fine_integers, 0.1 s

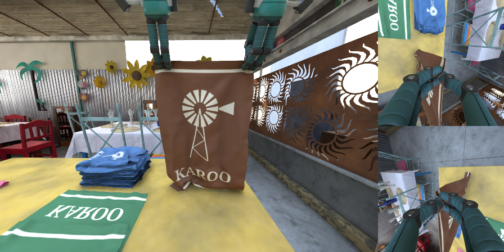R 566 -164 1206, 54 1 -84, -84 -1 -54, 0, tips 0 -4 146, 12 5 147, -12 4 146. L 567 67 1209, 53 0 -85, 85 -1 53, 0, tips 0 3 146, 12 -5 147, -12 -5 148. Base. Head 0 10. Camera 201 0 1098, 98 0 -17, 0 -100 0
56610,-16366,120590,-19031,18833,-5459,0,0,-432,14594,1151,484,14740,-1152,421,14643,56684,6653,120907,19128,18974,5485,0,0,284,14568,1152,-510,14689,-1152,-485,14795,0,0,0,-2,1735

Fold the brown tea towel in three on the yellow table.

54787,-16365,118975,-19192,18996,-5234,0,0,2240,12890,1151,-1744,13507,-1152,-1479,13560,54860,6654,119292,19290,19135,5259,0,0,-2355,12849,1151,1542,13562,-1152,1858,13512,2,8,0,-2,1744
